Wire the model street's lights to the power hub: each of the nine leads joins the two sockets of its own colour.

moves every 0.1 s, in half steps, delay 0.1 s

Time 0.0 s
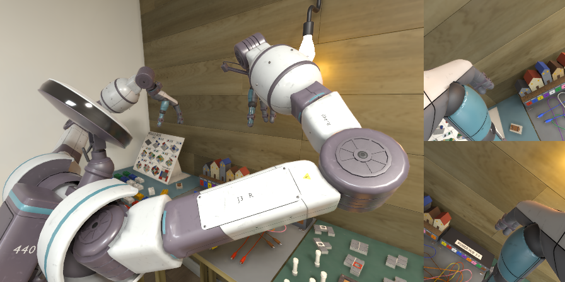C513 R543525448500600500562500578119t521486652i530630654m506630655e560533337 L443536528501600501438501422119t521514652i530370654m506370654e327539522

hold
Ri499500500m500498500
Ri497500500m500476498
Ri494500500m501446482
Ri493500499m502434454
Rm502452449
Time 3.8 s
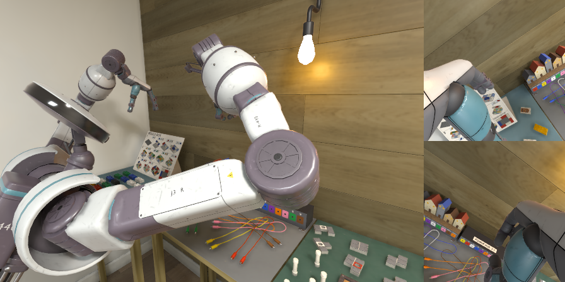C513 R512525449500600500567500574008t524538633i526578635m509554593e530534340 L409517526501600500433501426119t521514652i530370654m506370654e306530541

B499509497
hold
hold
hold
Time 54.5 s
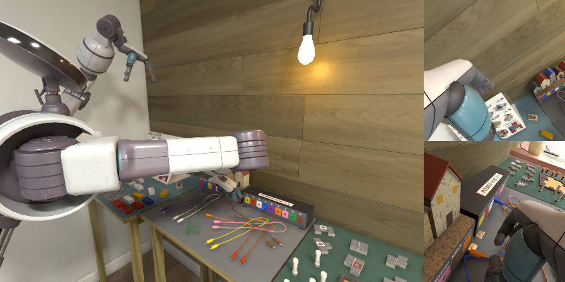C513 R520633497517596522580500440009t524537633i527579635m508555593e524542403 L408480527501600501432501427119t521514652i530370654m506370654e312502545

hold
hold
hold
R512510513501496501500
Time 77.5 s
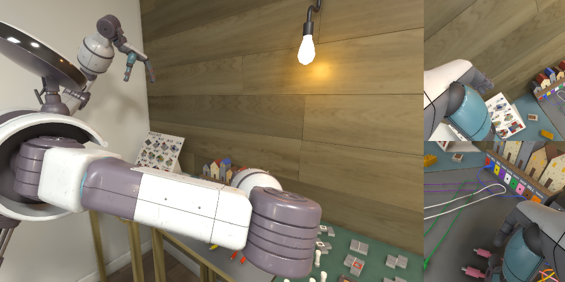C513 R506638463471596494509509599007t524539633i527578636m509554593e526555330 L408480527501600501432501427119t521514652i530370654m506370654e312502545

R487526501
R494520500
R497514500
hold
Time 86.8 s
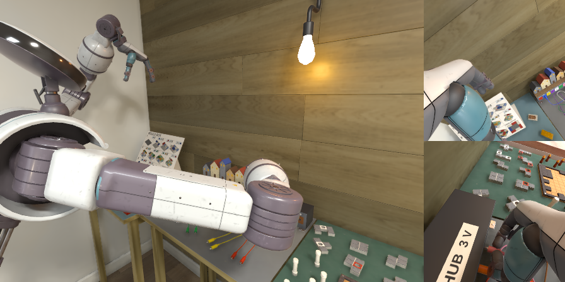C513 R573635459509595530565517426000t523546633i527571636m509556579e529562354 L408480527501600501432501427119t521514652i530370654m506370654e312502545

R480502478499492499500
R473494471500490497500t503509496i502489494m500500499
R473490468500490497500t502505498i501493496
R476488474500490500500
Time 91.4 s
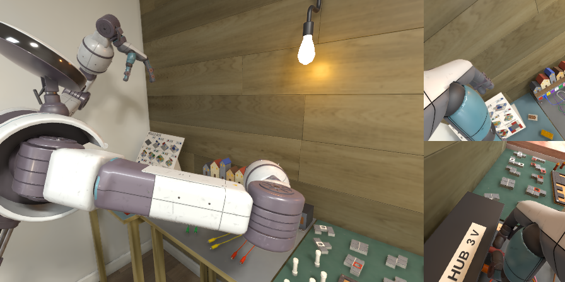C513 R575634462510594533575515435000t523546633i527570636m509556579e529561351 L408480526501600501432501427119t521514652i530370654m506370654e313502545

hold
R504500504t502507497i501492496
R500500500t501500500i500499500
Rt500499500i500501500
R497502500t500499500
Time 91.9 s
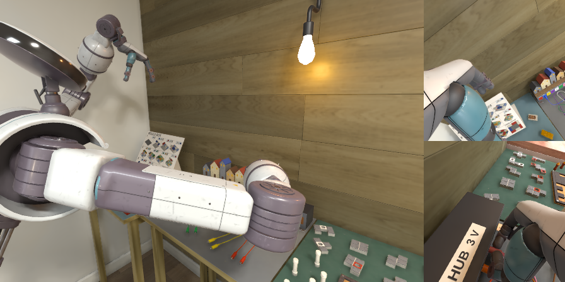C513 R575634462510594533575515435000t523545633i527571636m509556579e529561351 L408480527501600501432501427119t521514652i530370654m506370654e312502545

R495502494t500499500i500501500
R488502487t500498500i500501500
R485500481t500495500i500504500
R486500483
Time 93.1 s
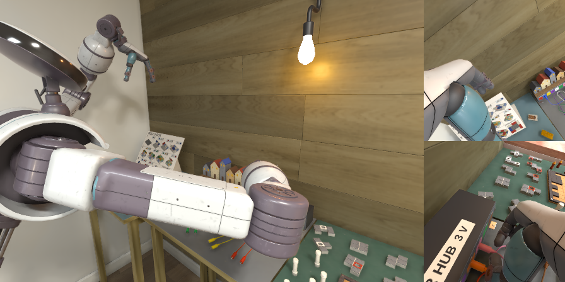C513 R571634458510594533575515435006t524540633i526578635m509554592e528561347 L408480527501600501432501427119t521514652i530370654m506370654e312502545

R474480472500506500500t500499500
R464484465500534500500
R460492463497562500500
R460498469496580501500
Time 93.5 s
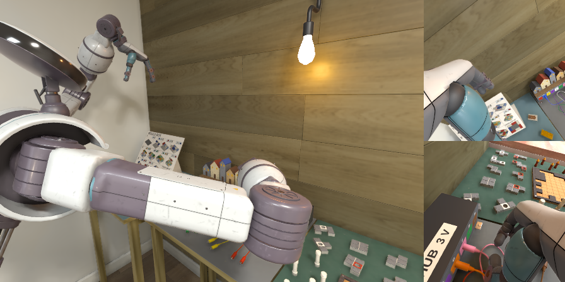C513 R565630451515594532564515425007t524539633i526578635m509554593e528560343 L408480527501600501432501427119t521514652i530370654m506370654e313502545

R467500476494588503500e506506568
R470502479494590503500e510478573
R472500479494590503500e512454571
R473500476493590504500e510444561
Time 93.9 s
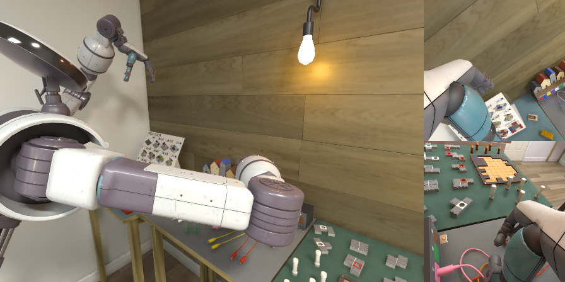C513 R559630445529594516510514401007t524538633i526578635m509554593e529560354 L408480527501600501432501427119t521514652i530370654m506370654e313502545

R473498476494590505500e508440553
R473500476494590505500e506440541
R475502476497590506500e505438528
R478506477498586507500e504448516
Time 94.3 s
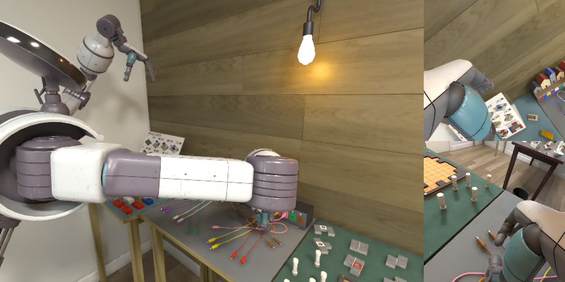C513 R553630439531595494449511414007t524538633i526578635m509554593e531549364 L408480527501600501432501427119t521514652i530370654m506370654e312501545

R482508478500580506500e502476496
R485508481500564506500e501500486
R488512484500548503500
R493508490500526503500
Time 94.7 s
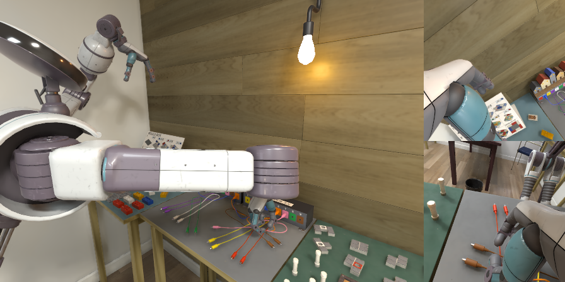C513 R549633434521596479412509453007t524538633i526578635m509554593e531543363 L408480527501600501432501427119t521514652i530370654m506370654e312502545

hold
hold
R500510489500492500500
R504520477500484500500
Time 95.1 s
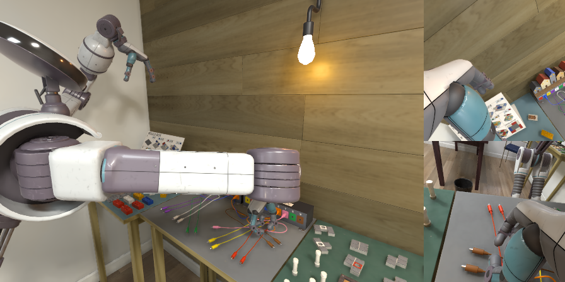C513 R549633433520596479411508455007t524538633i526578635m509554593e531544362 L408480527501600501432501427119t521514652i530370654m506370654e312502545

R504532469501480501500
R505536470501480501500
R504536477500488500500
R502528490
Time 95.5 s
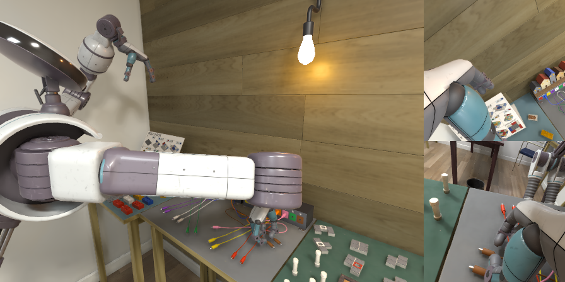C513 R549640428521596482417508445007t524538633i526578635m509554593e531546359 L408480527501600501432501427119t521514652i530370654m506370654e312502545

R501520499
R501512501
R501508499
hold
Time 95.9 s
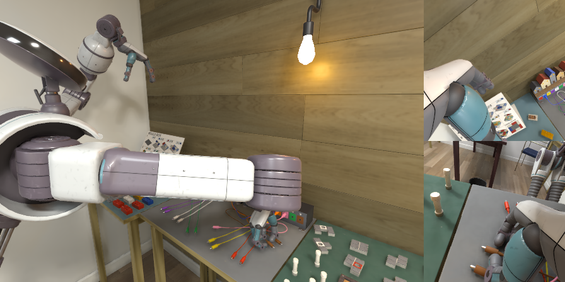C513 R550643427522596482417508444007t524539633i526578635m509554593e531547359 L408480527501600501432501427119t521514652i530370654m506370654e312502545

Rt500499501
Ri499501502
Rt499499501
Rt500503500i500498501
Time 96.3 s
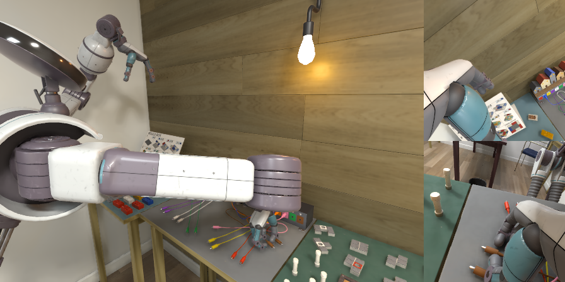C513 R549643427522596482417508444007t524538633i526577634m509554593e531547359 L408480527501600501432501427119t521514652i530370654m506370654e312502545

Rt500506500i500496501
hold
Rt500504500i500496501
Rt500503500i500496501
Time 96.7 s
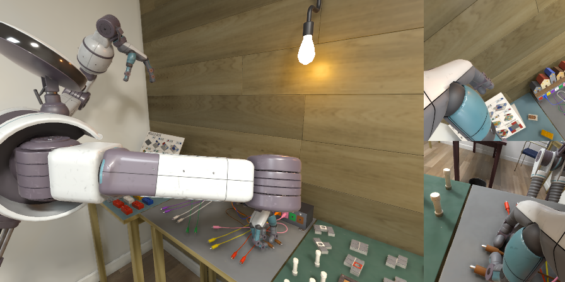C513 R549643427522596482417508444000t524543634i527573635m509554593e531547359 L408480527501600501432501427119t521514652i530370654m506370654e312502545

Rt500503500i500496501
Rt500499499i500499500
Rt500502498i500498499m500500498
Rt501505496i501496497m500499496
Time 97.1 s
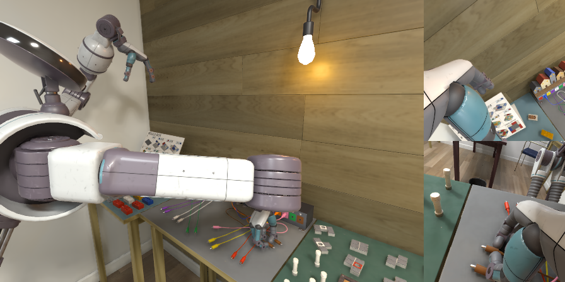C513 R549643427522596482417508444000t524543634i527571635m509554593e531547359 L408480527501600501432501427119t521514652i530370654m506370654e312502545

Rt501506497
Rt501506498i501495498m500500496
Rm500500496
Rm500500496
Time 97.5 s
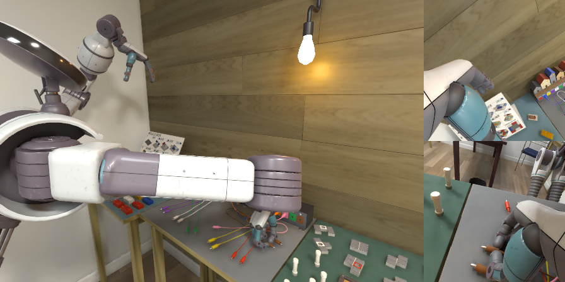C513 R550643427522596482417508444000t524545632i527570634m509554587e531547359 L408480527501600501432501427119t521514652i530370654m506370654e312502545

Rm500500496
hold
R500502500t501509496i501492496m500500496
R500498500t502513494i502488494m500501497
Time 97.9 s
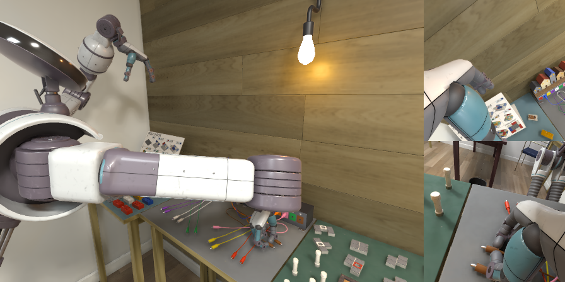C513 R550643427522596482417508444000t524545632i527570634m509554583e531547359 L408480527501600501432501427119t521514652i530370654m506370654e312502545

R500490500m500501497
R501478501t502511495i502489495m500501498
R497462506500494500500t501507497i501492497m500501498
R491446517499482501500t501504498i501495498
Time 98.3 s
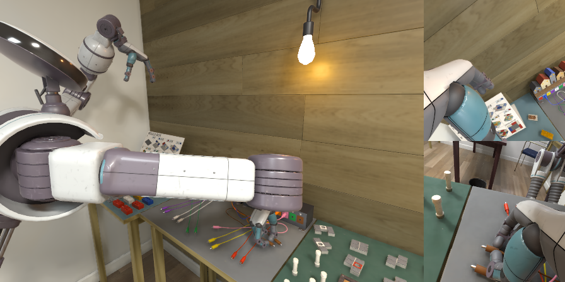C513 R550640427522596482418508444000t524546632i527570635m509555579e531547358 L408480527501600501432501427119t521514652i530370654m506370654e313502545

R480438535496464504500t501505498e502464534
R467440561491448508500i501494497e500442574
R454454586488434508500t501507497i501493496e495428612
R445476603486428508500t501509496i501491495e485440631
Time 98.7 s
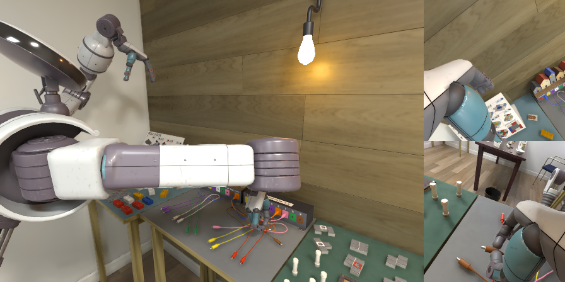C513 R545628436523596486437503423000t524545633i527570635m509556579e531539365 L408480526501600501432501427119t521514652i530370654m506370654e312501545

R439494614484424506500t501510495i502490494e476464639
R438506615484422504500t501512495i502489494e466466643
R439512611484422501500t502513494i503488493e458468640
R441510612486424499500
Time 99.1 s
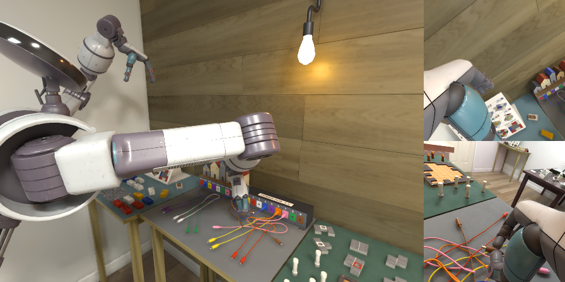C513 R533627459526596488486492401000t524546633i527570635m509556579e527530393 L408480527501600500432501427119t521514652i530370654m506370654e313502545

R439514611485424498500i502487493
R439516611485422495500
R441514610488424492500
R445516603490428493500e447488584
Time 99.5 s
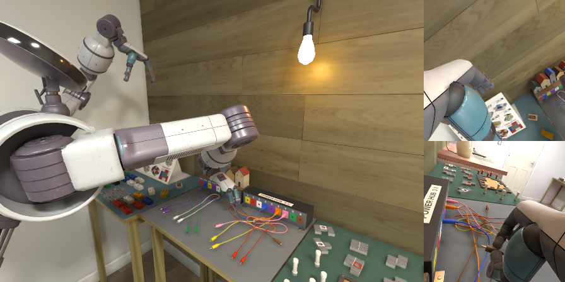C513 R521630482532594493539480410000t524546633i527570635m509556579e517527417 L408480527501600501432501427119t521514652i530370654m506370654e313502545

R451514589493440493500e452486569
R463512569495454494500
R474510546499472496500
R489508521501486499500
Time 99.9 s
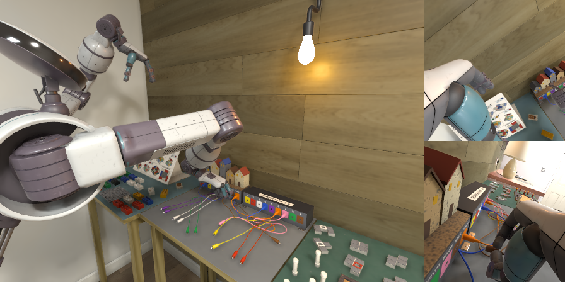C513 R512632500537593501569473433000t524546633i527570635m509556579e507525433 L408480527501600501432501427119t521514652i530370654m506370654e312501545

Rt502511494i503488493
R503500500t502507497i502492496
Rt501504498i501494497
hold
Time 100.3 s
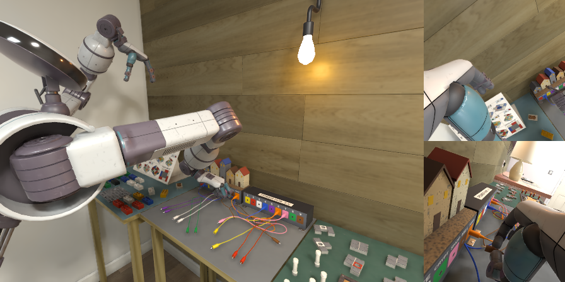C513 R512633501538593503571473435000t525546633i528570635m509556579e506525434 L408480527501600501432501427119t521514652i530370654m506370654e312501545

hold
hold
hold
hold
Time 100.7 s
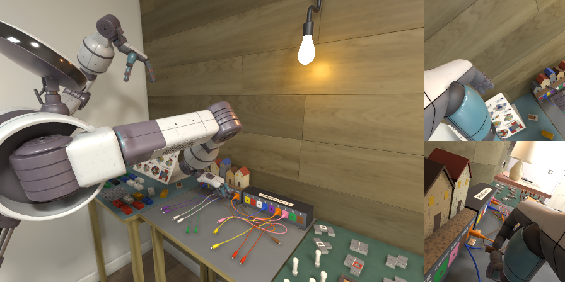C513 R511633501538593503571473435000t524545633i527570635m509556579e506525434 L408480527501600501432501427119t521514652i530370654m506370654e312501545

hold
hold
hold
R514492515501506499500
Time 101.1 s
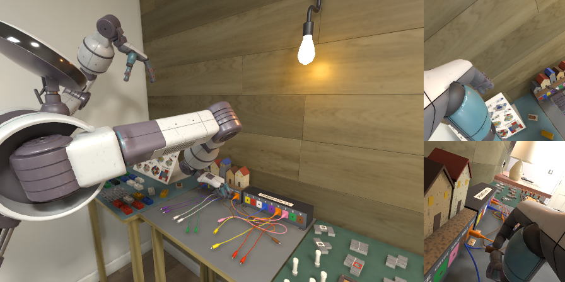C513 R512633501538593503571473435000t524545633i527570635m509556579e506525434 L408480527501600501432501427119t521514652i530370654m506370654e312501545

R524488529503510497500
R526504531503512497500
R518528522502512496500t501507497i501493496
R511528512t502508496i502492495
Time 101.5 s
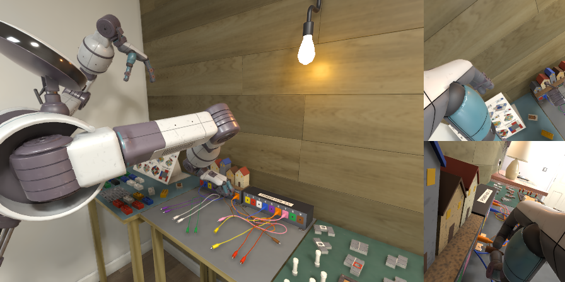C513 R516633506539592502566473430000t524545633i527570635m509556579e504526436 L408480527501600501432501427119t521514652i530370654m506370654e312501545

R504512504501502499500t502509496i502490495
Rt500507497i501493497
Ri501494497
Ri501494497
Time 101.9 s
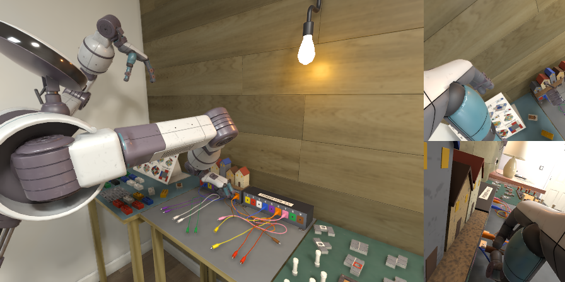C513 R517636507540592501565473429000t524545633i527570635m509556579e503530438 L408480527501600501432501427119t521514652i530370654m506370654e312501545

hold
hold
hold
hold
